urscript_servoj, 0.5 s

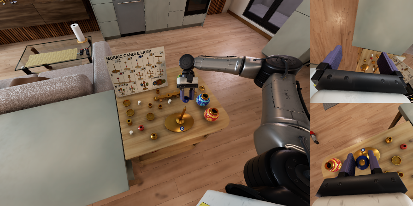R joints 81 75 -96 100 127 -98 63, 365 -403 253, -56 47 -68, 64 77 0, 36. L joints 116 64 -96 118 108 -100 124, 420 310 445, 0 0 -100, 93 -36 0, 94. Torso joints 393. Base. Camera 212 -46 749, 40 -36 -84, -66 -75 0
servoj([1.4188, 1.3169, -1.6671, 1.7426, 2.2205, -1.7178, 1.0913]) # right
rq_move(157) # right
servoj([2.0257, 1.1144, -1.6769, 2.0665, 1.8921, -1.7389, 2.1698]) # left
rq_move(0) # left
set_torso([0.393])
set_base([0.000, 0.000, 0.0000])

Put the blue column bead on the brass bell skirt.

servoj([1.4087, 1.3352, -1.6670, 1.7997, 2.2174, -1.6897, 1.1178]) # right
rq_move(255) # right
set_base([0.000, 0.000, -0.0001])
